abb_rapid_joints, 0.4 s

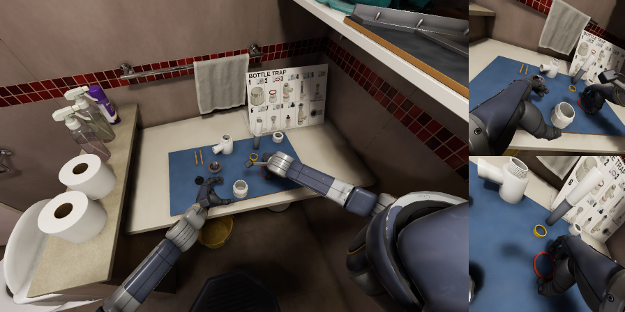R joints 63 47 -104 85 14 -55 62, 518 -264 821, 0 0 -100, 96 -27 -1, 38, tips 14 12 118, 15 86 119, 6 44 74, -10 40 66, -22 39 60. L joints 81 16 -129 93 -20 -23 106, 436 -66 883, 20 -81 -54, -97 -25 0, 80, tips 15 1 124, 23 -94 126, 6 -94 125, -10 -40 66, -21 -39 60. Torso joints 665. Base. Head -14 52. Camera 105 -18 1519, 60 -15 -79, -24 -97 0
T_ROB_R: MoveAbsJ [63.3,47.4,-103.8,85.0,14.4,-54.6,62.2], vmax, fine, tool0;
T_ROB_R: g_MoveTo 38.2;
T_ROB_R: Set_thumb [13.6,11.7,118.1];
T_ROB_R: Set_index [15.1,86.2,118.7];
T_ROB_R: Set_middle [6.4,43.7,74.4];
T_ROB_R: Set_ring [-9.7,40.2,65.8];
T_ROB_R: Set_little [-21.5,39.1,59.6];
T_ROB_L: MoveAbsJ [80.6,16.2,-128.5,93.2,-20.4,-23.0,105.8], vmax, fine, tool0;
T_ROB_L: g_MoveTo 80.0;
T_ROB_L: Set_thumb [14.9,0.9,124.1];
T_ROB_L: Set_index [23.5,-93.9,125.5];
T_ROB_L: Set_middle [6.1,-94.3,125.3];
T_ROB_L: Set_ring [-9.7,-40.2,66.3];
T_ROB_L: Set_little [-21.4,-38.9,59.7];
Set_torso [665.2];
Set_base [0.0,0.0,0.0];
Set_head [-14.1,52.0];

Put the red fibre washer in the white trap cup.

T_ROB_R: MoveAbsJ [63.6,46.8,-104.3,84.6,13.8,-54.1,62.5], vmax, fine, tool0;
T_ROB_R: g_MoveTo 38.0;
T_ROB_R: Set_thumb [15.4,11.8,110.4];
T_ROB_R: Set_index [15.3,81.2,112.2];
T_ROB_R: Set_middle [6.1,43.7,75.2];
T_ROB_R: Set_ring [-9.8,39.6,65.9];
T_ROB_R: Set_little [-21.0,38.9,60.4];
T_ROB_L: MoveAbsJ [80.4,16.2,-128.3,93.2,-20.2,-23.1,105.6], vmax, fine, tool0;
T_ROB_L: Set_thumb [15.1,0.5,124.3];
T_ROB_L: Set_index [23.6,-93.8,125.5];
T_ROB_L: Set_middle [6.9,-94.4,125.3];
T_ROB_L: Set_ring [-10.2,-40.3,66.3];
T_ROB_L: Set_little [-21.0,-39.2,59.9];
Set_base [0.0,0.1,0.0];
Set_head [-13.9,52.0];
